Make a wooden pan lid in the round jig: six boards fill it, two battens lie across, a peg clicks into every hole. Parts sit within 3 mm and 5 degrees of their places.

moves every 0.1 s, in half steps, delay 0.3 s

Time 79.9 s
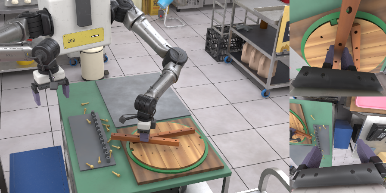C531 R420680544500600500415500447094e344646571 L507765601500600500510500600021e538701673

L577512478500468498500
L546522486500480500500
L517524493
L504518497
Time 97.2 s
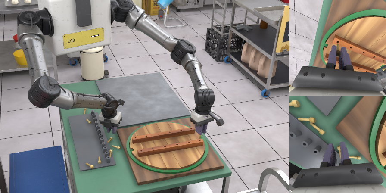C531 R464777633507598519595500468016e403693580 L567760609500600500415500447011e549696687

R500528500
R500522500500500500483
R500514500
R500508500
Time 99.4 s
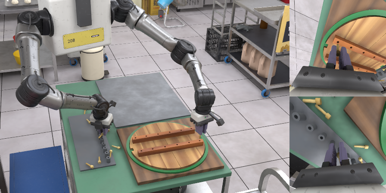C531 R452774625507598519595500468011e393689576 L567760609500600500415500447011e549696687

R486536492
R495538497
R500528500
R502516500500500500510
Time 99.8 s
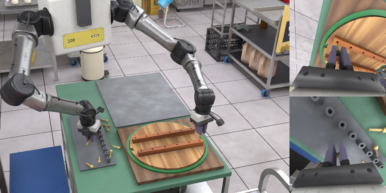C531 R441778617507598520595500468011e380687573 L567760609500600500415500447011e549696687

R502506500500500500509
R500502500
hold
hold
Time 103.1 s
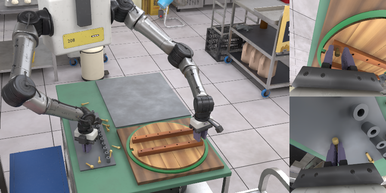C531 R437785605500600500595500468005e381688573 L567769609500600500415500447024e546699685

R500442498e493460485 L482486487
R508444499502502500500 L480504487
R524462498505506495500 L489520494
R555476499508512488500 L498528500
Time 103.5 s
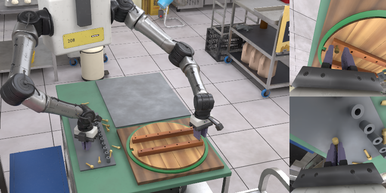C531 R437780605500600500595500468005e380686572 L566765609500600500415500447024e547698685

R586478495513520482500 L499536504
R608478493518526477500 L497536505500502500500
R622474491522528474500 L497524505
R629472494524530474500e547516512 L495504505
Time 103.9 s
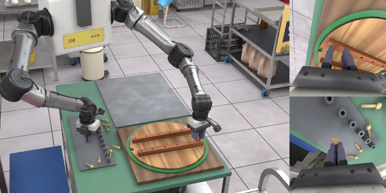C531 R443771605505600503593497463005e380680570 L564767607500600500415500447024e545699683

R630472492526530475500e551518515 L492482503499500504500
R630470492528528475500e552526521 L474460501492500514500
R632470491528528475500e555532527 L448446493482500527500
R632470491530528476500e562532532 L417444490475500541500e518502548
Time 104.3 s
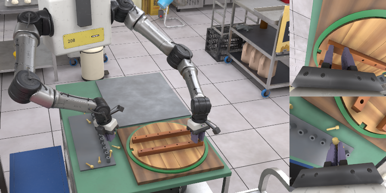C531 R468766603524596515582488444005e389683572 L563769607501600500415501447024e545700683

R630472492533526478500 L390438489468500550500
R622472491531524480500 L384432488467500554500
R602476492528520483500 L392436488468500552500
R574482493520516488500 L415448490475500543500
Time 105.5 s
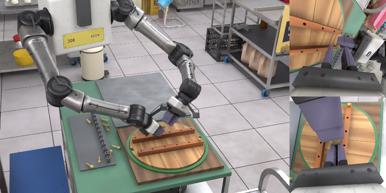C531 R521753599560571537553500415005e416697589 L527744603446577466435436459024e548706700

L489514494
L480526487500500500476
L482524489
L493510495
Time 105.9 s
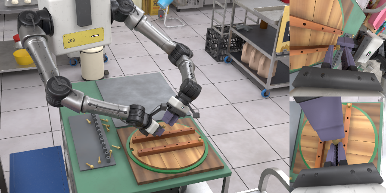C531 R521753599560571537553500415005e415697588 L527744603445576466435436459024e548706700

L500502500
hold
hold
hold
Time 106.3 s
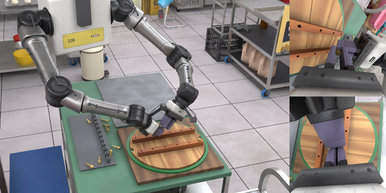C531 R521753599560571537553500415005e415697588 L524748601445576466435435460012e545708698

hold
R500500500500500500510
hold
hold
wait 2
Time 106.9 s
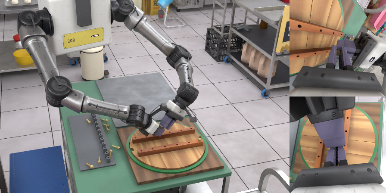C531 R521753599560571537553500415005e415697588 L524748601445576466435435459011e545708698

hold
R493490495 L502496502
R480476487 L509488507
R475472484 L511484506
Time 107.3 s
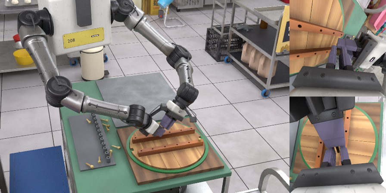C531 R521753599560571537553500415015e415697588 L524748601445576466435436459011e545708698

R482480489e482482481 L509488505
R486492498503502506500 L511496502503500495500
R476506504505508515500 L523506502508500486500
R456520516508520533500 L541518503516500475500
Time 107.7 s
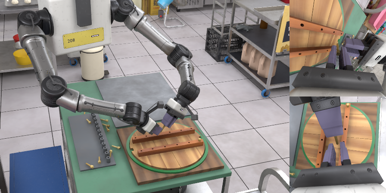C531 R517749597560571537553500415015e411695585 L526746602445576466435436459011e546707700

R431532526511532551500 L564528507526500461500
R412540531509544563500 L581532508530500452500
R400546534506552572500 L585532508532500448500
R395548537500558573500e513464492 L579532509530500450500
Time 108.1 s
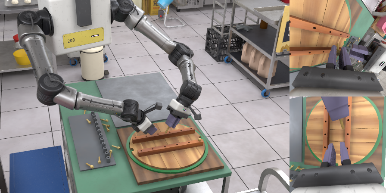C531 R510751599551579534542512410015e409691582 L532748603456586473427449454011e548705698

R389548538493564574500e518470497 L566532507525500459500
R391550537486564571500e523486506 L546532506517500471500
R406556533482554558500e527506514 L521524504509500484500
R429558526483542544500e523520518 L506516501
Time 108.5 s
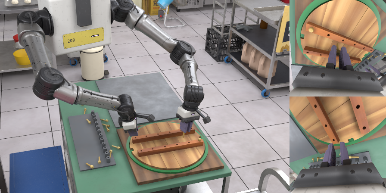C531 R488761606516596523493524403015e409683578 L550755605490599494416488447011e549698689

R460550515490524526500
R483536505494510513500 L500502500
R494518503497504505500
R498506502
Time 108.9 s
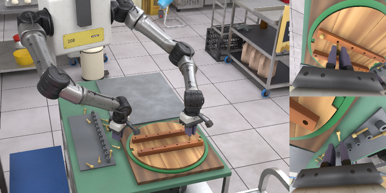C531 R470773613485598512452503412015e413683580 L554760605500600500415500447011e547698685

hold
hold
hold
R500512500
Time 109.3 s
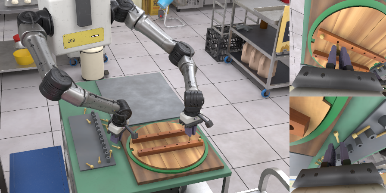C531 R469776613482598510450500414015e415686582 L554760605500600500415500447011e547698685

R500524500502498500500
R500530500
R500530500
R500528500
R500522500500500500484
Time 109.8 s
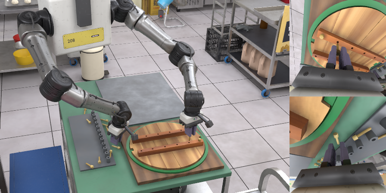C531 R469779613482598511450500413015e415688583 L554760605500600500415500447011e547698685

R502514500
R500508500
hold
hold
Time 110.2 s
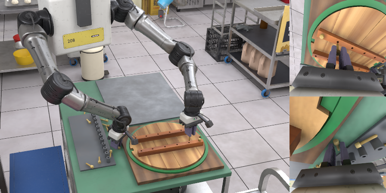C531 R469785613482598511450500413015e415692585 L554760605500600500415500447011e547698685

hold
hold
hold
R500490500
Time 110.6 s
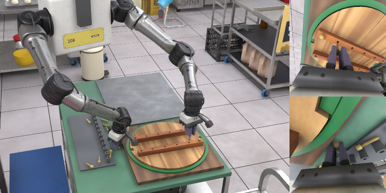C531 R469786613482598511450500413011e415693586 L554760605500600500415500447011e547698685

R500478500
R500462500e500470486
R500452500500498500500e499462482
R493456495500492500500
R480472489500480500500
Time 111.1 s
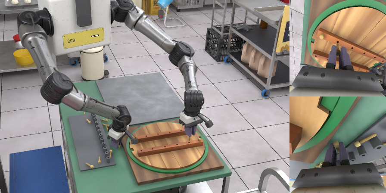C531 R469783613482598511450500413011e415691585 L554760605500600500415500447011e547698685

R453486476500452500500
R427496464500422500500e465468474
R407502453500404500500e452468470
R404502450500398500500e429480468
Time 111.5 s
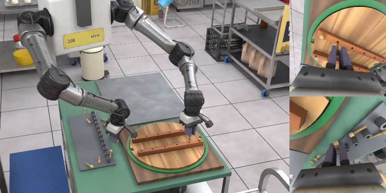C531 R466775611481598508461500408011e413684581 L554760605500600500415500447011e547698685

R418502457500410502500e418502474
R438508470498432502500e429518486
R467526483498462500500e453534500
R488540492500486500500e481538507
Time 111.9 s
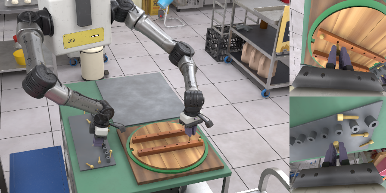C531 R447775601481598494530500405011e402678574 L554760605500600500415500447011e547698685

R498540498
R500528500
R500516500
R500506500500500500510
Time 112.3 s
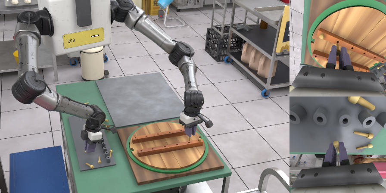C531 R440781598482598489553501415011e391684573 L554760605500600500415500447011e547698685

R500502500500500500509
hold
hold
hold
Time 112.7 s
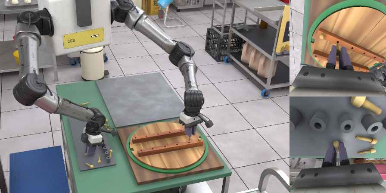C531 R440784598482598489553500415011e392687574 L554760605500600500415500447011e547698685

hold
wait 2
R498500498503500493500 L500506500
R495500497506500487500 L500512500
R491502495509500484500 L498516498
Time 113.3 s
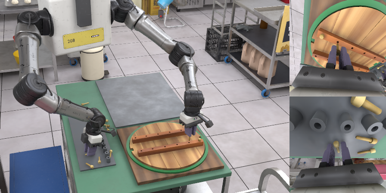C531 R440784598482598489553500415020e392687574 L554760605500600500415500447011e547698685

R493504495511498482500 L500518500e497500496
R493502495511500482500 L502524500
R493502497510500486480 L500526500
R496504499 L498524500
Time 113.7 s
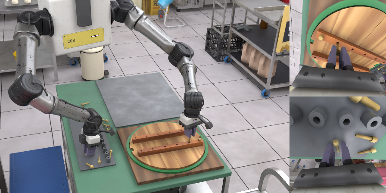C531 R439784598490599493553500415020e386687573 L554762605500600500415500447011e546699685

R500504500502500498500 L500518500
L500514500
hold
hold
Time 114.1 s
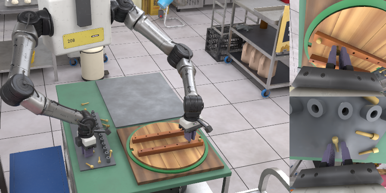C531 R438785597499600500553500415020e379687573 L554767605500600500415500447011e545700684

hold
L498506502500500500513
hold
hold
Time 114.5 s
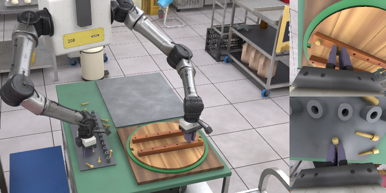C531 R438785597500600500553500415005e379687573 L554768605500600500415500447011e545700683

hold
R500498500 L502498498
R500486500 L500486498
R500468500 L495476497
R500450500 L486482492
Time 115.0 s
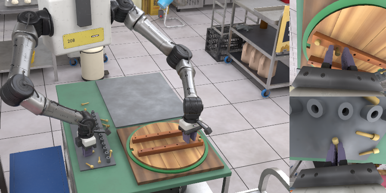C531 R438785597500600500553500415005e379687573 L554769605500600500415500447024e544701684

R502440500502500500500 L477494486
R516452499503500495500e498468490 L482512489
R536470500505500491500 L495524497
R571478502511500484500 L502530502
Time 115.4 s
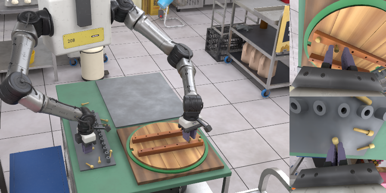C531 R438778597500600500553500415005e378684571 L553765605500600500415500447024e545700684

R600476501516500477500 L499540504
R618472500517500471500 L499536504
R628470502519500468500 L499518504498502500500
R630470502521500468500e553514513 L496494503496502503500
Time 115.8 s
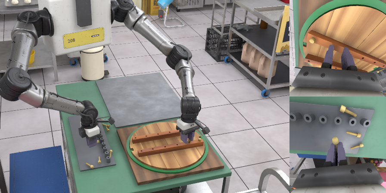C531 R447770597507600505553500415005e380679570 L551767603500600500415500447024e543701682

R630468502519500466500e556518517 L488470502495500507500
R632466499519500466500e557526523 L467450496487500520500
R634466499520500466500e560536530 L444444493478500534500
R628468500519500468500 L424440493470500548500
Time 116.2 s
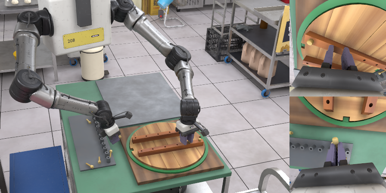C531 R473764597528594519553501415005e390682572 L550769603500600500415500447024e543702682

R618472502517502471500 L411434491467500554500
R593478500514502475500 L413434493467502554500
R565484499509502482500 L426440493472502548500e500520536
R534492498505500491500 L450460494481500532500
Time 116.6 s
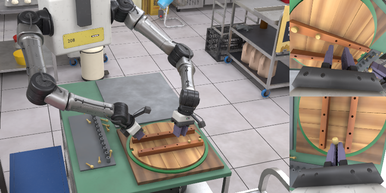C531 R502757597549581532554500416005e403689579 L539757602477596485418472449024e546702690

R514498500 L475480496489500518500
L490492500
hold
hold
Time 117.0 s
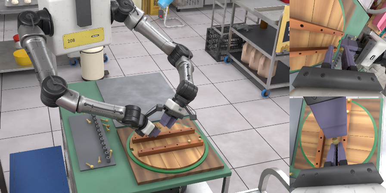C531 R517753597559571537553500415005e412695585 L524745600448579468433439458024e547706697

hold
L489514494
L480526487500500500476
L482522491
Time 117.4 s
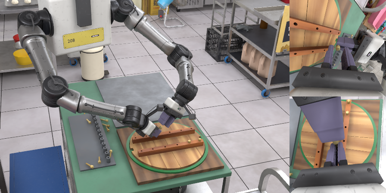C531 R517753597559571537553500415005e412695585 L523744600445577466435436460024e546707698

L495508495
L502502500
hold
hold
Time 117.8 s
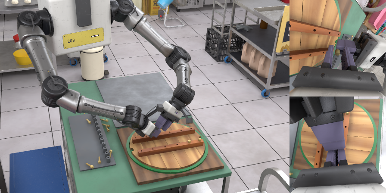C531 R517753597559571537553500415005e412695585 L520748599445577466435436460020e544709696

hold
hold
hold
R500500500502500500514
hold
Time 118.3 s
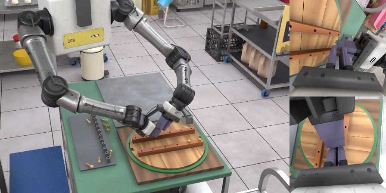C531 R517753597559571537553500415005e412695585 L520748599445577466435436460011e544709696

hold
hold
hold
hold
R493492495 L504496501
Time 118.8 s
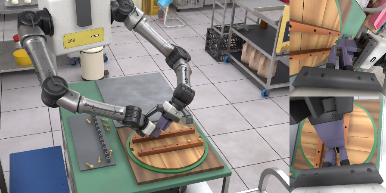C531 R517753597560571538553500415016e412696586 L520748599445577466435436460011e544709696

R480476487 L509488505
R475470484 L511484506
R482478487 L507488505
R485492495503504504500e488486488 L509496503503500495500
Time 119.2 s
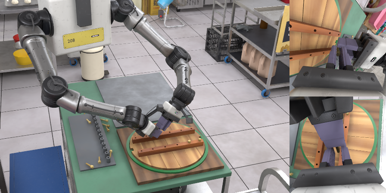C531 R517752597560571538553501415019e411695585 L520748599445577466435436460011e544709696

R479504498506512511500e490484488 L514506502508500488500
R461514497512528524500e480474481 L529518501516500475500
R436526495519546541500e473464474 L543530503525500459500
R420532494523560551500e469460473 L551534503532500450500
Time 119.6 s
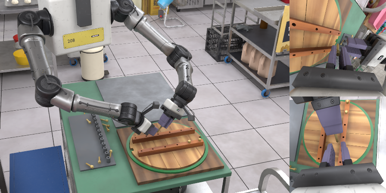C531 R512748594559571537552501415019e407692581 L522745600446578467434437459011e546707697

R413532493523566551500e469460475 L553534503532500448500
R412532495521570549500e472460478 L551532503528500452500
R410534495516576548500e475466482 L539532505524500463500
R410534493512580549500e475476486 L527530503518500473500
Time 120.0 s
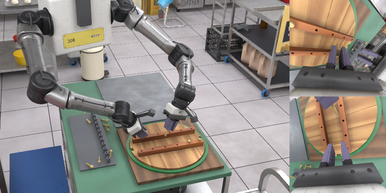C531 R500753593549582530520523405019e401685576 L531751600469593482421464451011e547702690

R405534492510584547500e474484488 L514524502509500484500
R406534494506586544500e476490492 L504516501
R406536494499588541500 L500508502
R408540494494586538500
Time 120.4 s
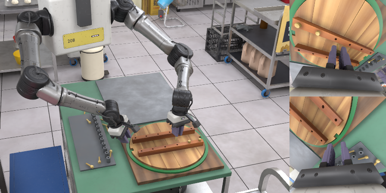C531 R481760592531593518457531415019e395678572 L540758601497600499415497448011e545699682

R422548495493572530500
R445554497493554519500
R469546499496532511500e497522507
R488528500497512505500
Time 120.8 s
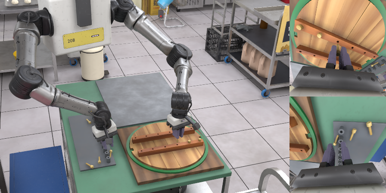C531 R460768590509599505409510461019e389678571 L540760601500600500415500447011e544699682

R498512498
R500504500
hold
hold
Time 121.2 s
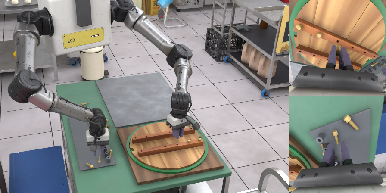C531 R452777590500600500401500486019e388683572 L540760601500600500415500447011e544699682

hold
R502500500500500500496 L502506498
L502512498500500498500
R502502502500502500500 L502518498
R503506504 L500520500
